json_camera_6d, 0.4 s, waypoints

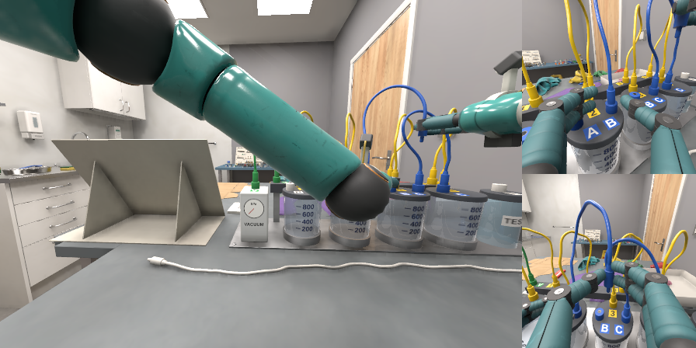R 350 -101 373, -3 -13 99, 100 -7 2, 6, tips 0 -12 144, 12 11 146, -12 12 146. L 244 5 416, 55 -7 83, 83 16 -53, 33, tips 0 25 145, 12 -24 147, -12 -27 147. Base. Camera 241, 0 -99 -14
{"right": {"position": [0.350, -0.101, 0.373], "rotation": [-0.065, -0.989, -0.132, 0.997, -0.069, 0.025], "gripper": 0.006, "thumb": [0.000, -0.012, 0.144], "index": [0.012, 0.011, 0.146], "middle": [-0.012, 0.012, 0.146]}, "left": {"position": [0.244, 0.005, 0.416], "rotation": [0.095, -0.984, -0.148, 0.832, 0.160, -0.531], "gripper": 0.033, "thumb": [0.000, 0.025, 0.145], "index": [0.012, -0.024, 0.147], "middle": [-0.012, -0.027, 0.147]}, "base": [0.000, 0.000, 0.000]}

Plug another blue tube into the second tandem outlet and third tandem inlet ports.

{"right": {"position": [0.330, -0.044, 0.421], "rotation": [-0.099, -0.983, -0.158, 0.991, -0.111, 0.071], "gripper": 0.000, "thumb": [0.000, 0.013, 0.130], "index": [0.012, -0.009, 0.137], "middle": [-0.012, -0.011, 0.136]}, "left": {"position": [0.198, -0.009, 0.413], "rotation": [0.100, -0.985, -0.141, 0.832, 0.161, -0.531], "gripper": 0.032, "thumb": [0.000, 0.025, 0.146], "index": [0.012, -0.023, 0.147], "middle": [-0.012, -0.024, 0.147]}, "base": [0.000, 0.000, 0.000]}
